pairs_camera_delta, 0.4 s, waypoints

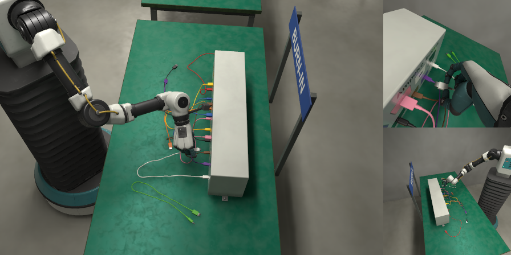R 6 97 1452, 24 57 79, -6 82 -57, 4, tips 17 32 106, 23 58 109, 7 45 62, -10 43 56, -22 42 51. Base. Camera 1344, 3 -57 -82

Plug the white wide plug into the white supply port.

position x=+0 y=+0 z=+0 rotation rx=+0.0 ry=+0.0 rz=-0.1 grip=-4 thumb thumb_x=+0 thumb_y=+4 thumb_z=-4 index index_x=-2 index_y=-12 index_z=-7 middle middle_x=+0 middle_y=+0 middle_z=+1 ring ring_x=+0 ring_y=+0 ring_z=+0 little little_x=+1 little_y=-1 little_z=+0 | base forward=+0 left=+0 turn_left=+0.0
